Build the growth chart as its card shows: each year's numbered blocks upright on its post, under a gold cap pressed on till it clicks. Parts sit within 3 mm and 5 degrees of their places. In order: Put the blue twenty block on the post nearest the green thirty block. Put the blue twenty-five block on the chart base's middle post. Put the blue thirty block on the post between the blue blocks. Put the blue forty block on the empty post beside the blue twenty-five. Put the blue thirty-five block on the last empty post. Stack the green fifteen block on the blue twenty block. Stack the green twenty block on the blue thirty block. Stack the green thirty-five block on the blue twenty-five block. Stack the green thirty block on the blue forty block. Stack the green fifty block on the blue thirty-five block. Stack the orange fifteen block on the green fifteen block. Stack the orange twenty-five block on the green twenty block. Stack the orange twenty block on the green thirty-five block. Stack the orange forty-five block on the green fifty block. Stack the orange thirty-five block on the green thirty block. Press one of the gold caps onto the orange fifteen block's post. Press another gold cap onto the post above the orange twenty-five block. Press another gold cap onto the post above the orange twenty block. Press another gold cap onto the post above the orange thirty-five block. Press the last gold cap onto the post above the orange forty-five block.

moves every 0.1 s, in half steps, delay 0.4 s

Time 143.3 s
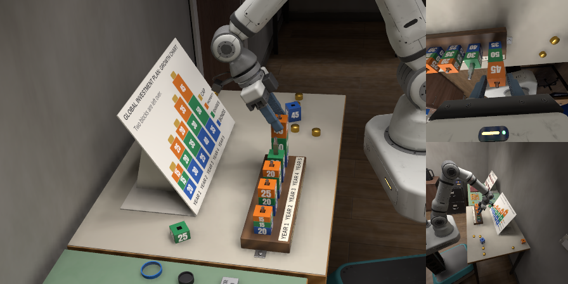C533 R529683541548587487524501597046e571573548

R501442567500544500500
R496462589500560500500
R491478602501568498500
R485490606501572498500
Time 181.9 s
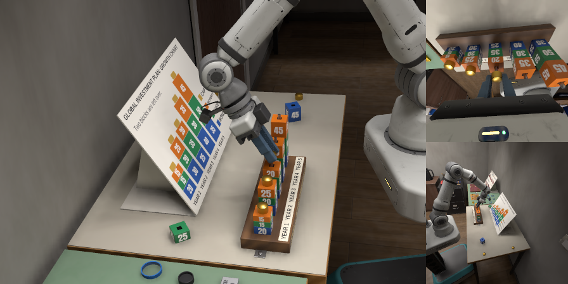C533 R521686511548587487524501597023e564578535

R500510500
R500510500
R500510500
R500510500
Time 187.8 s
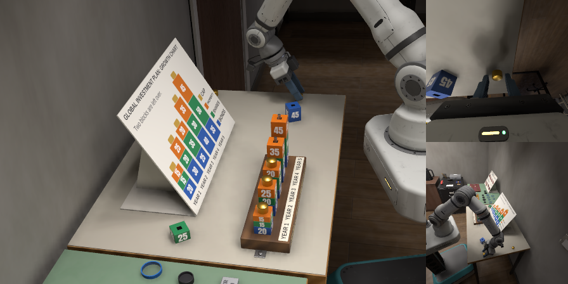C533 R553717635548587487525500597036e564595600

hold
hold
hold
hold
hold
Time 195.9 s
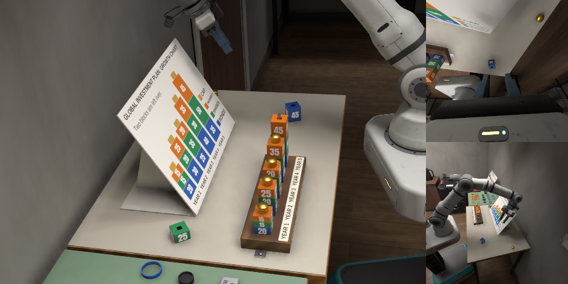C533 R499663614549587505489501599036e552590575

R475608583502490501500
R482618560502492501500
R488616540
R492596520
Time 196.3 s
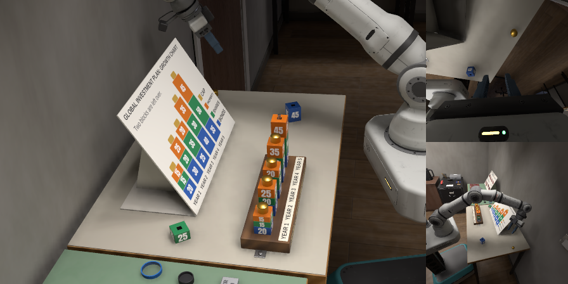C533 R492675638548587509479501598036e543606588

R495568507
R498540499
R499522497
R498510499500498500500
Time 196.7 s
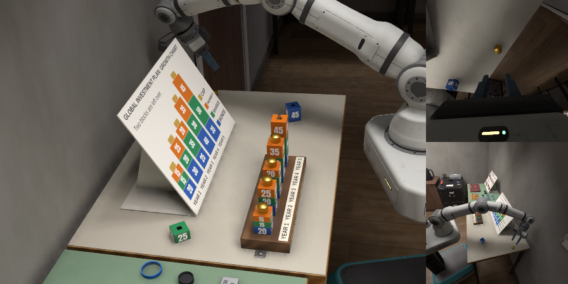C533 R488696652548587512474501596036e536624596

R500504500
hold
hold
hold
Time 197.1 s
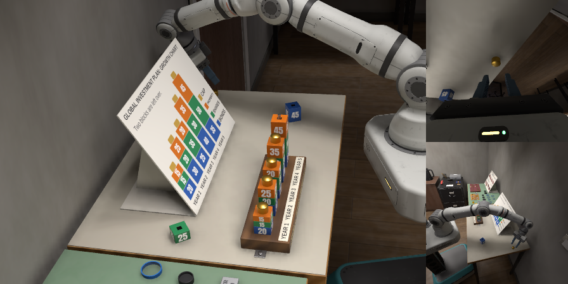C533 R488706653548587513474500596036e535629598

R503516499
R503536499
R503548499
R500544500
R501532498
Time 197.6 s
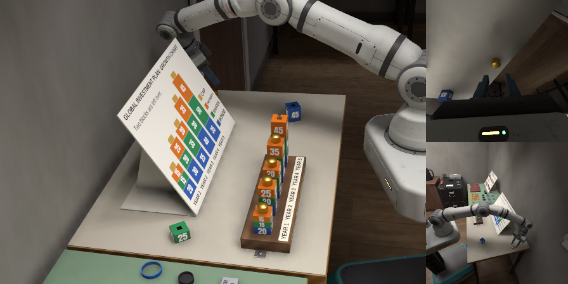C533 R488707653548587513473500596036e534629598

R500520500
hold
hold
hold
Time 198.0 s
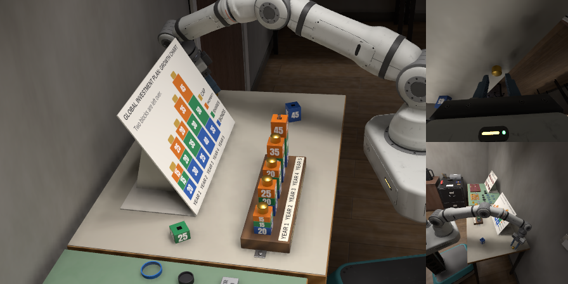C533 R488715653548587513473501596036e533632598

R500500500500500500464
hold
hold
hold
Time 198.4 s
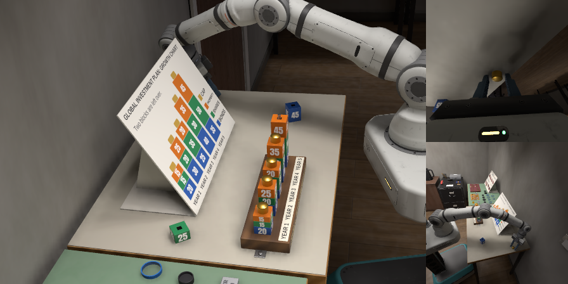C533 R488717653548587513473500596036e533634599

hold
hold
hold
hold
R500480500
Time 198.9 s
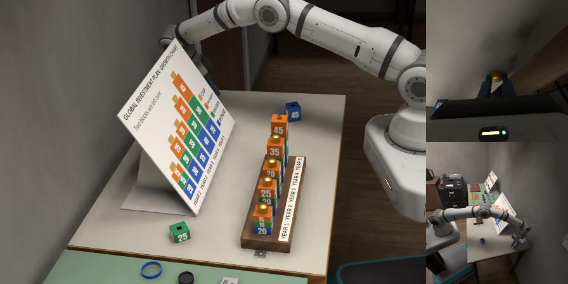C533 R488717653548587513473500596024e533634599

R501456498
R502418496
R503394493500502500500
R508376480500504500500
R515372463500506500500
R523378438500508500500
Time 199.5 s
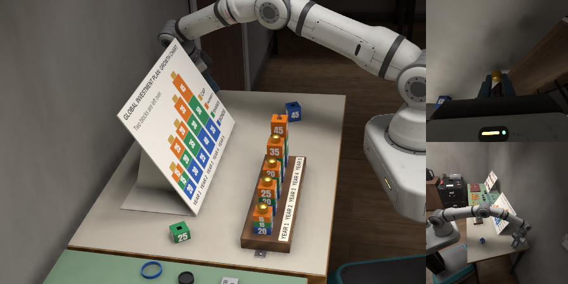C533 R488712652548587513473500596023e534632598

R530388421498510499500
R537406405499514497500
R539420393499516497500
R544436382501516498500
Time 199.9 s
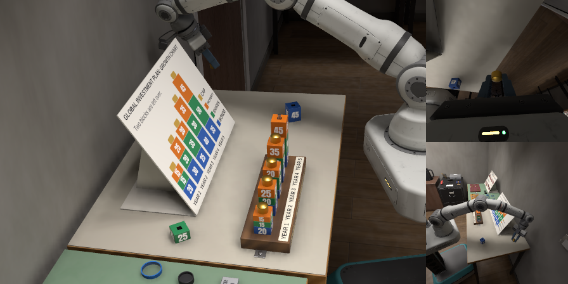C533 R490688647548587512475500597023e538618594

R546448376500516500500
R548462373498518499500
R549472369498520499500
R548480366498520499500
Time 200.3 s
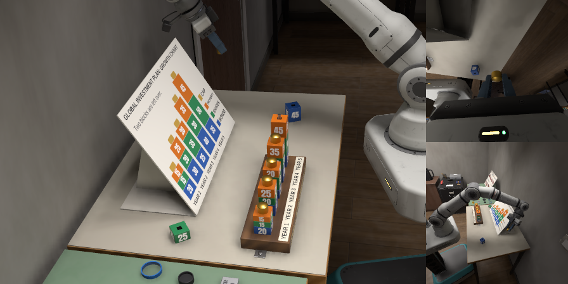C533 R497670628549587508484500599023e547599583

R548486366498518499500
R548494366498518499500
R548502366500518500500
R548506366500520500500
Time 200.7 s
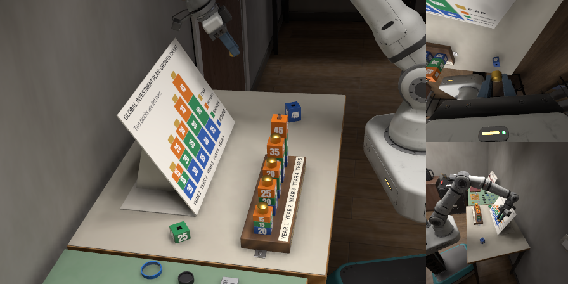C533 R507663602550587502496500600023e558584570

R548512366498520499500
R547520368498520499500
R546528372498518499500
R539534388500516500500
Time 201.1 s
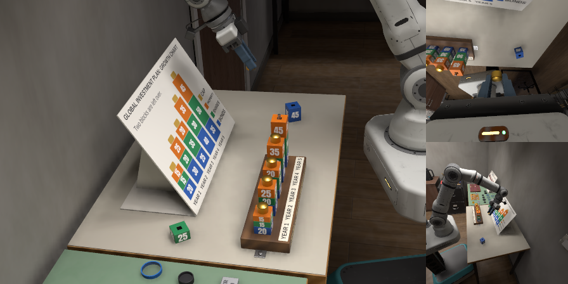C533 R517662576549587496508500600023e569575559

R531536413498512499500
R517534448497508501500
R508530475
R500522494500502500500
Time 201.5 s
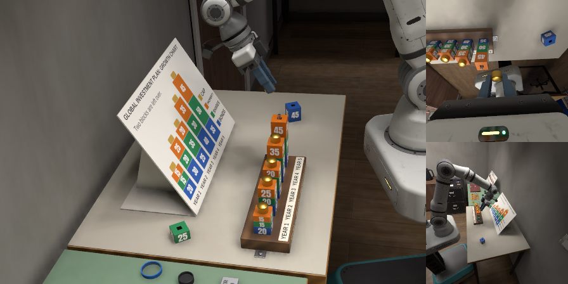C533 R526666550549587490520500598023e577571551

R498514499
hold
R500500500
hold
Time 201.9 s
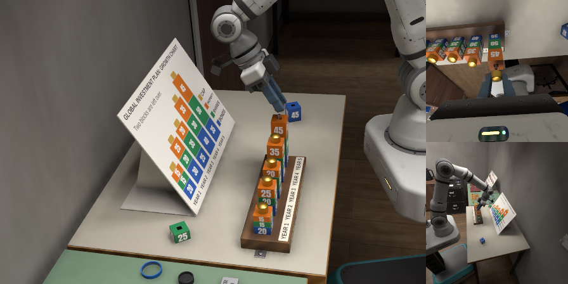C533 R530672541548587487524501597023e578570548

hold
hold
hold
R502502501
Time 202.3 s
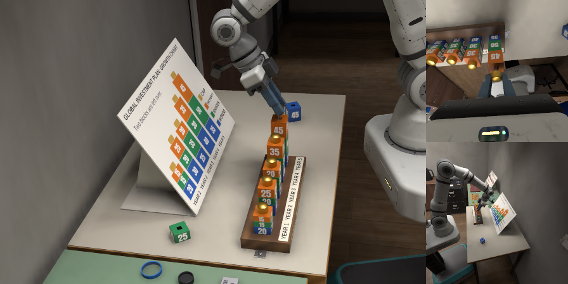C533 R529674541548587487525500597023e577571548

R502504501
R502506501
R500508500
R500510500
R500510500
R500510500
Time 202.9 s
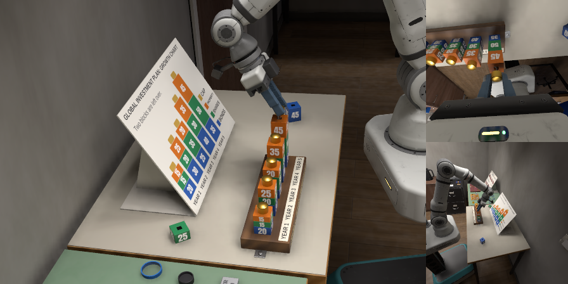C533 R529674541548587487525500597023e577571548

R500510500
R500510500
R502510501
R502508501
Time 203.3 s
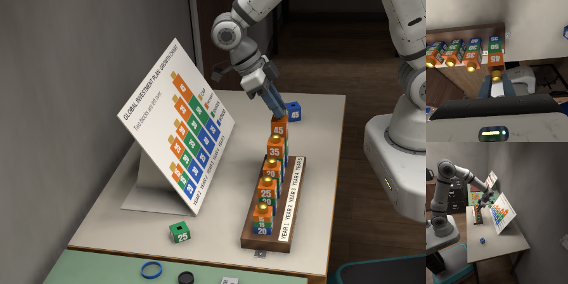C533 R529676541548587487525500597023e576571548

R502510501
hold
hold
R502504501
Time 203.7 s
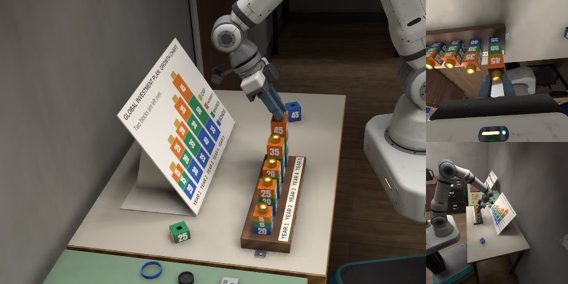C533 R529677541548587487525501597023e575571548

R502502501500500500514
R502500501500500500513
hold
hold
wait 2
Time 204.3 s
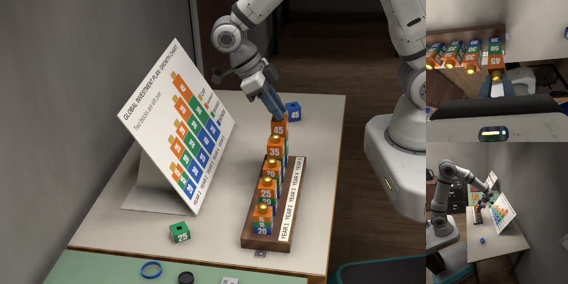C533 R529678541548587487525500597023e575572548

R500498500
R500488500
R500472500499500502524
R500448500
R500428500500500500500
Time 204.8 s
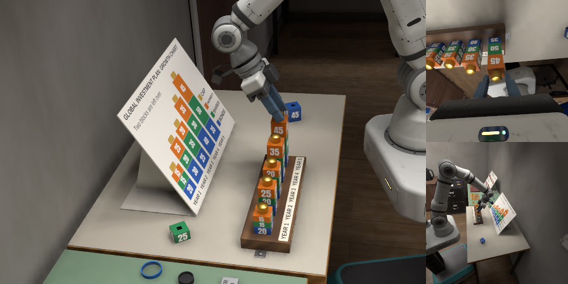C533 R529678541548587487525500597036e575572548

R500414500
R500414500
R500424500
R500438500
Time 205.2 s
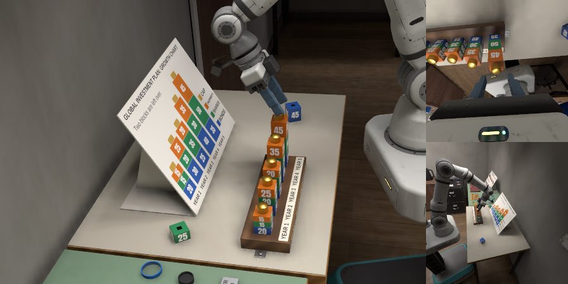C533 R529670541548587487525501597052e578570548

R498460499
R500478500
R500492500
hold
